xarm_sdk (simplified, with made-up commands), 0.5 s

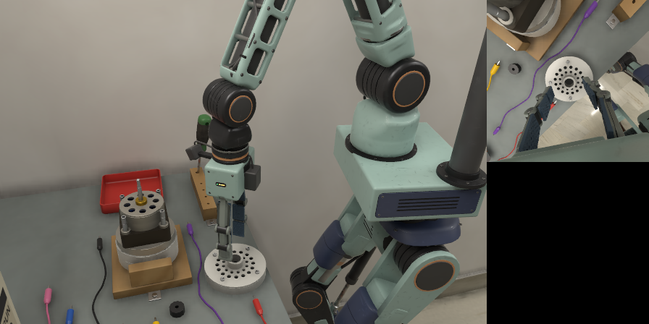R 359 157 88, 0 1 -100, -39 -92 -1, 64. Base. Camera 385 810 642, -6 -86 -51, -100 7 0
arm.set_servo_cartesian([359.0, 156.7, 87.7, -179.4, 0.5, -23.1])
arm.set_gripper_position(395)
base.move(0.0, 0.0, 0.0)

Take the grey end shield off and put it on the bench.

arm.set_servo_cartesian([432.1, 139.7, 176.2, -179.3, 0.2, -8.3])
arm.set_gripper_position(616)
base.move(0.2, -0.1, 0.0)
